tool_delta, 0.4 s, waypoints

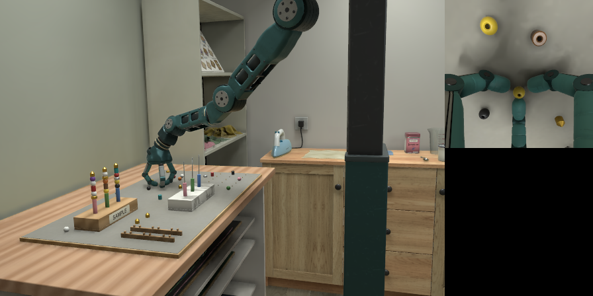R -244 396 1576, 0 100 0, 97 0 -26, 25, tips 0 -21 136, 18 10 136, -18 10 136. Base. Camera 405, 0 16 99, 100 3 0

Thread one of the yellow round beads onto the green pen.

R500501501500500500489t500506500i495497500m505497500
